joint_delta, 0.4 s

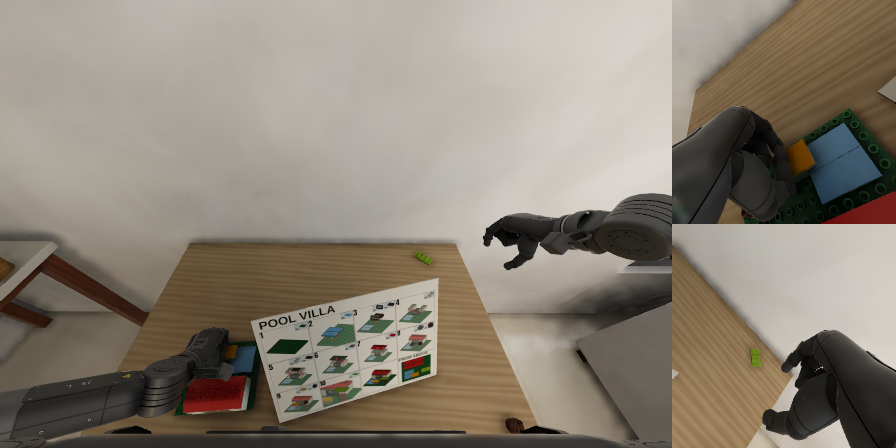R joints 8 106 -21 126 80 -35 25, 367 -372 311, 0 1 -100, 97 26 1, 32, tips 15 15 125, 15 79 126, 6 44 75, -10 40 66, -22 39 59. L joints 13 74 -80 123 -17 -51 102, 234 312 25, -1 -1 -100, -100 -8 1, 0, tips 17 -39 104, 20 -50 104, 6 -43 74, -10 -40 66, -21 -39 60. Torso joints 377. Base. Head 0 47. Camera 66 -3 729, 68 0 -73, 0 -100 0

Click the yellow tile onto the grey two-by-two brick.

R505505493502503505499499t500500500i500499500m500500500r500500500l500500499 L495517504534497476495501t503482489i503515491m500500498r500500497l500500497 B500500500
